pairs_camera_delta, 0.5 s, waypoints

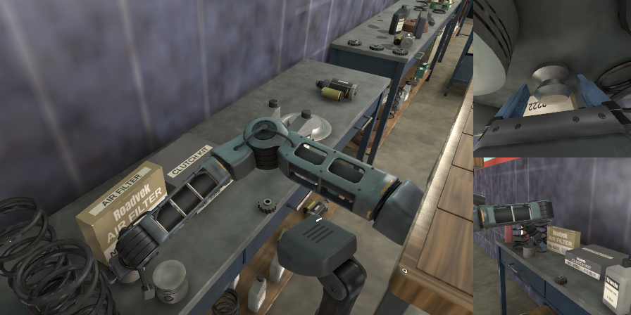R -280 282 824, -36 46 81, -73 41 -55, 94. Camera 759, 0 -79 -61

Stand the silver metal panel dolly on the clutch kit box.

position x=-6 y=+8 z=+15 rotation rx=+0.0 ry=+0.1 rz=-0.1 grip=-40
